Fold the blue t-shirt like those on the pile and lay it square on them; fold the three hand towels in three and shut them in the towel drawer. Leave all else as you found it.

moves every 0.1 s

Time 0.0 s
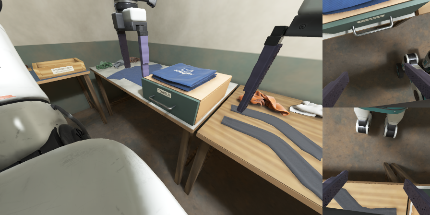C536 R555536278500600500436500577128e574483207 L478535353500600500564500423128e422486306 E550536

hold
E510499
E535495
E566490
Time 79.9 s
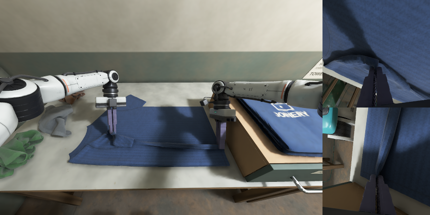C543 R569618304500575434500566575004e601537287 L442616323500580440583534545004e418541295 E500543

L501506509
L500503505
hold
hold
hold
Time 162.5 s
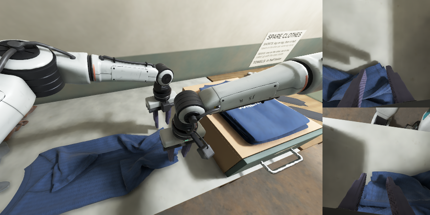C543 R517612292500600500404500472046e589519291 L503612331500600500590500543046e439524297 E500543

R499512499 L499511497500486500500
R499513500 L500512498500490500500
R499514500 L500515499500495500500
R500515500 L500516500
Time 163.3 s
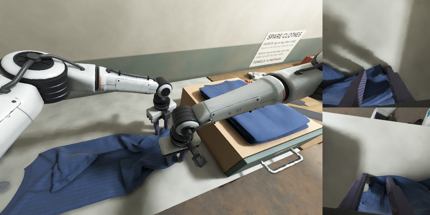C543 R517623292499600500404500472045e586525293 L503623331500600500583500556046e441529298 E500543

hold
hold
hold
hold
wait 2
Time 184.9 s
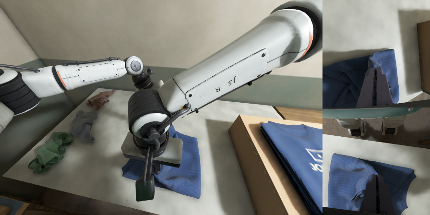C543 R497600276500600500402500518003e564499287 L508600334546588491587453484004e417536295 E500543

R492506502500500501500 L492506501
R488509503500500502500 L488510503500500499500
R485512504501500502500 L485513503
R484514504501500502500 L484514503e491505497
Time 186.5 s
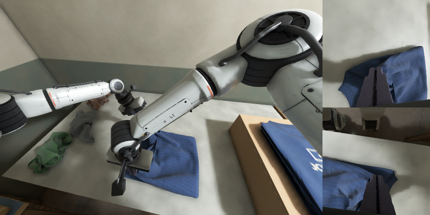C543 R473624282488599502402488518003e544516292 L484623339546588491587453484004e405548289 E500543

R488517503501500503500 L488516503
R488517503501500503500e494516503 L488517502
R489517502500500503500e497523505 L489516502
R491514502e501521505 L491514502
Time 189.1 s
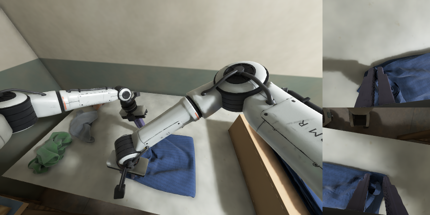C543 R466637283480598504404479518030e543533295 L477636340526597495595474483018e410548291 E500543

hold
hold
hold
hold
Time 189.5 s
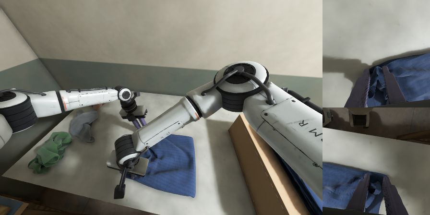C543 R466637283480598504404479518030e543533295 L477636340525597495595474483030e410548291 E500543

hold
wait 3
R500501500500500501500 L500501500501500503500
R500502500 L500503500501500507500e511492505
R499503501500500502500 L499504499502501511500
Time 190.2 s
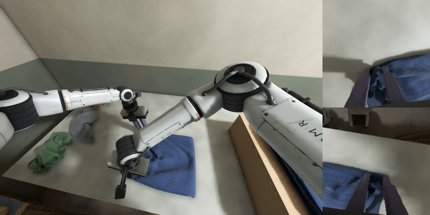C543 R466638283479598504404478518030e543534296 L477637340521598496596479482030e413546293 E500543

R497503502501500503500 L496504500503500513500
R495502502501500504500 L494503500502500513500
R492501502501500504500 L491502501502500511500
R487501503501500506500 L486502502501500507500
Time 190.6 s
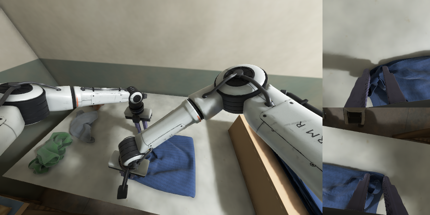C543 R464639283474596505405474518030e544535296 L475639340504600499598496481030e419544295 E500543

R481501504501500508500 L480502502
R479501505502500508500 L476501503
R479500505502500508500 L478501503500500500503
R486499503501500506500 L486500502
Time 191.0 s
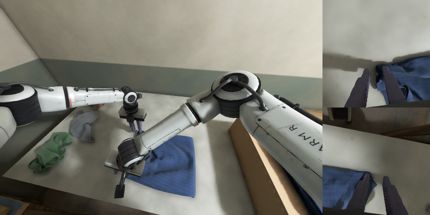C543 R455639286462592507409462517030e544539296 L465639341500600500598500482030e415544294 E500543

R494499501500500503503 L494499500500500500507
R498497501500500500500 L497497500
R500494500500500498504 L499495499500500500504e499494500
R501492500500500497500 L500493498e499492500
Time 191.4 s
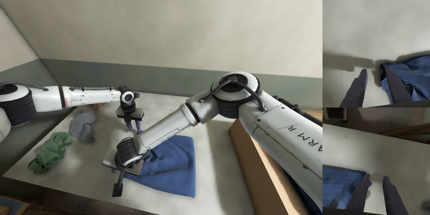C543 R453638286461592507410461517034e543538296 L463638341500600500598500481041e413542293 E500543

R503490500499500497500 L501491498500500500504
R505487500499500497500 L501488499
R507485499499500497500 L501486499500500500505
R509483498500500496500 L501484498
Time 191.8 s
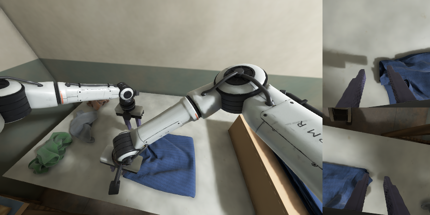C543 R455632286466594506408465517034e544534296 L463633341500600500598500481050e412539293 E500543

R510481497500500496504 L501483498500500500504
R513479497499500497500 L502482498
R516478498499500497505 L503480498500500500504
R520477497499500497500 L503478497
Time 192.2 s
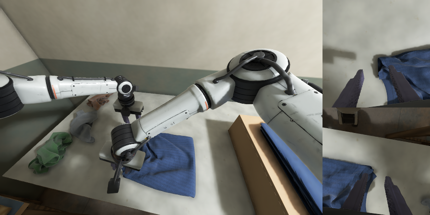C543 R461623285471595506406470518039e548527296 L464625340500600500598500482058e410535292 E500543

R522476495499500497500 L503477497
R520480496499500497500 L503481498e501487499
R515485497e511485497 L503487498
R509492498500500498500e505490498 L502493499
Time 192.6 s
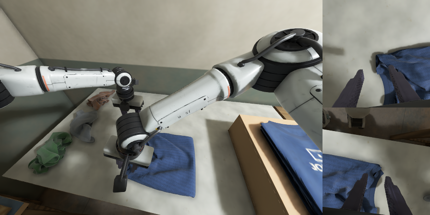C543 R469614283474596505405473518039e555519295 L465617339500600501598500481058e410530291 E500543

R503498500500500499500e501499500 L500497500499500500503
Re499501500
L500501500500500500500
hold
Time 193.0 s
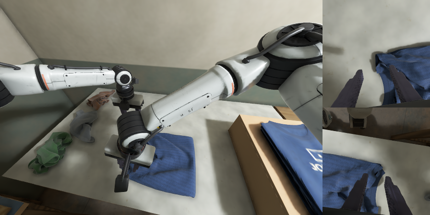C543 R471613283475597505405474518039e555518295 L466616339500600500598500481061e410530291 E500543

hold
hold
R506498499500503499500 L501499499
R515496498499507498503 L503498497500500500504
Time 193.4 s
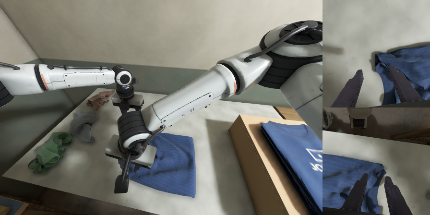C543 R472613282476597505406475521039e556518295 L466615338500600500598500481061e410529291 E500543

R523493497498511498500 L505496496
R530492496497514498504 L507495496500500500508
R532492496497515497500 L507495495
R532492496497515496500 L507495495500500500503
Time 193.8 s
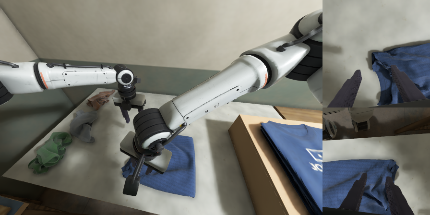C543 R485609281480598506411479542043e564513294 L469613336500600500598500482072e411528291 E500543

R532491496498514496500 L507495495
R532491496498514497500 L507495495500500500503
R532492496497515497500e523487492 L506495495
R532492496497515496503 L506495495500500500504
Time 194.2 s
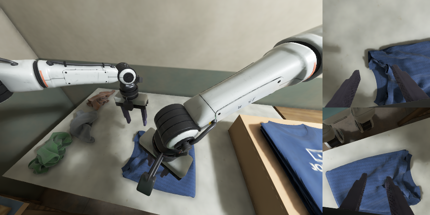C543 R500605279486599506423485561043e575508290 L472611334500600500598500482079e412527291 E500543

R532491496497515496500 L507495495
R532492496497515497504 L507496495500500500503
R533492496497515497500 L507495495
R532491496497514496505 L506495495499500500503
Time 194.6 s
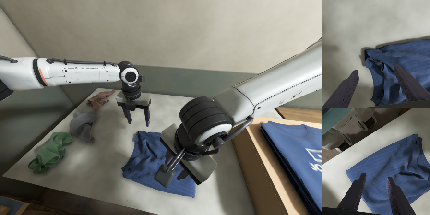C543 R514601277492600505438491578048e587505286 L475609332500600500598500481085e413526292 E500543

R532491496497514496500 L506495495
R532492496497515496500e525493483 L507495495500500500504
R532492496497515496500e525493482 L507495495
R531492496498514497500 L506495495
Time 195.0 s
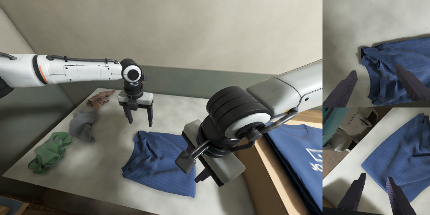C543 R528597276497600502457497590048e599502278 L478607330500600500598500482089e414525292 E500543

R525493497498511497503 L505496496
R518495498498508497500 L504498497
R508498499499505498500
R502500500
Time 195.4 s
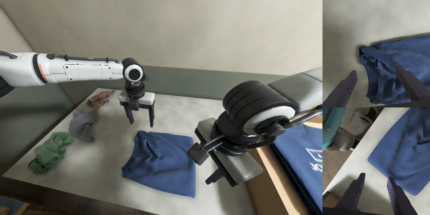C543 R535596275500600500468500595051e606502273 L479606328500600500598500482089e415524292 E500543

R500500500 L500500500
hold
hold
L501500497500503500500
L503500494500507500497
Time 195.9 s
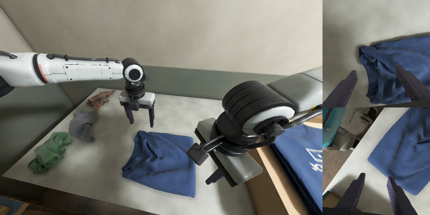C543 R535596275500600500467500595051e605502273 L479606328500600500598500480089e415524292 E500543

L505501492500511500500
L506502490500513500500
L506503489500514500497
L506504489500514500493e503499501
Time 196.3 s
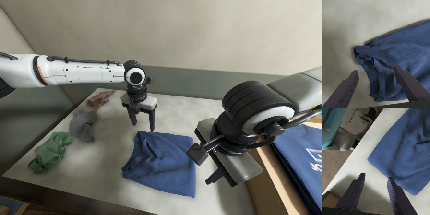C543 R535596275500600500467500594051e605502273 L482606324500600500592500462083e415525292 E500543

L507505489500514500500e503499501
L507506490500515500497e502502501
L506507491500515500500e501503501
L505507491500514500497
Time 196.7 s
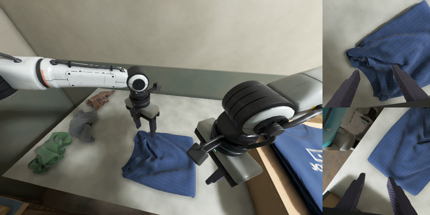C543 R535596275500600500467500594051e605502273 L484609319500600500581500442076e416525293 E500543

L505508491499514500500
L506509491499514500497
L505509492500514500500
L505509492500514500497
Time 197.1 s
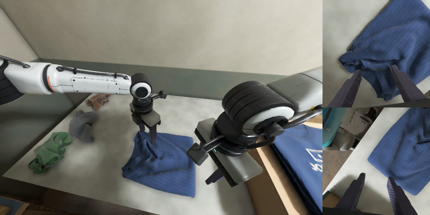C543 R535596275500600500467500595051e605502273 L487613315500600500566500425070e417527294 E500543

L505510492500514500500
L505511493500514500497
L505511493500515500500
L504511493500515499497e502503501
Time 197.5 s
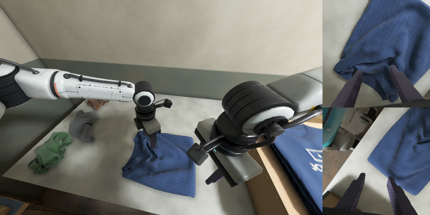C543 R535596275500600500467500594051e605502273 L489618312500600500548500412064e419530295 E500543

L504511494500514499500
L504511495500514500497
L504512494500514500500
L504513495500514500500
